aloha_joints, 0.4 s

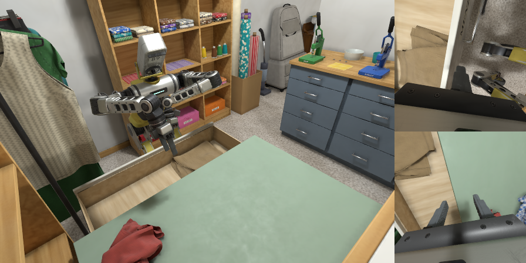R joints 117 32 -105 63 -73 82 -62, 602 -218 952, 30 10 -95, 95 1 30, 60. L joints 105 7 -103 126 -100 72 31, 281 -43 761, 22 -13 -97, -97 -1 -22, 0. Torso joints 223. Base. Camera 1253 -518 1523, -68 46 -57, 60 80 -7
[1.829, 0.123, -1.803, 2.201, -1.751, 1.251, 0.548, 0.00, 2.044, 0.557, -1.832, 1.099, -1.278, 1.439, -1.079, 0.54, 0.223, 0.000, 0.000, 0.000]

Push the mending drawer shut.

[1.779, 0.089, -1.899, 2.187, -1.877, 1.209, 0.599, 0.00, 2.045, 0.551, -1.836, 1.095, -1.288, 1.435, -1.079, 0.54, 0.223, 0.000, 0.000, 0.000]
